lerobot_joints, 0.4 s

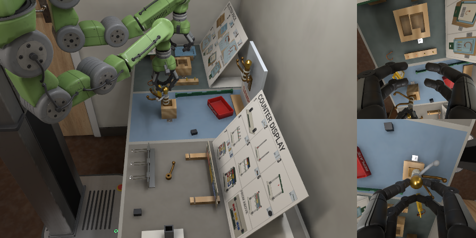R joints -48 5 70 28 134 129 -10, 412 169 144, 0 0 -100, -98 -19 0, 20, tips 19 -18 146, 18 18 146, -18 5 141, -18 -5 141. L joints 25 -6 75 46 64 -153 -152, 485 386 190, 0 0 -100, 98 -20 0, 31, tips 18 24 130, 18 -24 131, -18 -24 131, -18 24 131. Torso joints 735. Base. Camera 423 -817 887, 3 72 -69, 100 -5 0
{"right_j1.pos": -47.8, "right_j2.pos": 4.7, "right_j3.pos": 69.9, "right_j4.pos": 28.4, "right_j5.pos": 133.9, "right_j6.pos": 128.7, "right_j7.pos": -9.5, "right_grip.pos": 16, "right_thumb_x.pos": 18.6, "right_thumb_y.pos": -17.8, "right_thumb_z.pos": 145.7, "right_index_x.pos": 18.4, "right_index_y.pos": 18.1, "right_index_z.pos": 145.9, "right_middle_x.pos": -18.4, "right_middle_y.pos": 5.0, "right_middle_z.pos": 140.8, "right_ring_x.pos": -18.4, "right_ring_y.pos": -4.6, "right_ring_z.pos": 140.8, "left_j1.pos": 24.8, "left_j2.pos": -6.2, "left_j3.pos": 75.3, "left_j4.pos": 45.6, "left_j5.pos": 64.5, "left_j6.pos": -153.3, "left_j7.pos": -151.6, "left_grip.pos": 25, "left_thumb_x.pos": 18.4, "left_thumb_y.pos": 23.6, "left_thumb_z.pos": 130.4, "left_index_x.pos": 18.4, "left_index_y.pos": -23.9, "left_index_z.pos": 130.6, "left_middle_x.pos": -18.4, "left_middle_y.pos": -23.9, "left_middle_z.pos": 130.6, "left_ring_x.pos": -18.4, "left_ring_y.pos": 23.9, "left_ring_z.pos": 130.6, "t1.pos": 735.2, "forward.pos": 0.0, "left.pos": 0.0, "turn_left.pos": 0.0}

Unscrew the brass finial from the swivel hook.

{"right_j1.pos": -48.4, "right_j2.pos": -0.8, "right_j3.pos": 79.4, "right_j4.pos": 22.3, "right_j5.pos": 135.7, "right_j6.pos": 125.4, "right_j7.pos": -58.5, "right_grip.pos": 4, "right_thumb_x.pos": 18.4, "right_thumb_y.pos": 11.9, "right_thumb_z.pos": 129.8, "right_index_x.pos": 18.4, "right_index_y.pos": -23.9, "right_index_z.pos": 120.8, "right_middle_x.pos": -18.4, "right_middle_y.pos": -21.2, "right_middle_z.pos": 123.6, "right_ring_x.pos": -18.4, "right_ring_y.pos": 21.9, "right_ring_z.pos": 123.5, "left_j1.pos": 24.8, "left_j2.pos": -6.1, "left_j3.pos": 75.2, "left_j4.pos": 45.7, "left_j5.pos": 64.4, "left_j6.pos": -153.2, "left_j7.pos": -151.6, "left_grip.pos": 25, "left_thumb_x.pos": 18.4, "left_thumb_y.pos": 23.0, "left_thumb_z.pos": 129.8, "left_index_x.pos": 18.4, "left_index_y.pos": -24.2, "left_index_z.pos": 130.8, "left_middle_x.pos": -18.4, "left_middle_y.pos": -24.2, "left_middle_z.pos": 130.8, "left_ring_x.pos": -18.4, "left_ring_y.pos": 24.2, "left_ring_z.pos": 130.8, "t1.pos": 735.4, "forward.pos": 0.1, "left.pos": 0.0, "turn_left.pos": 0.0}
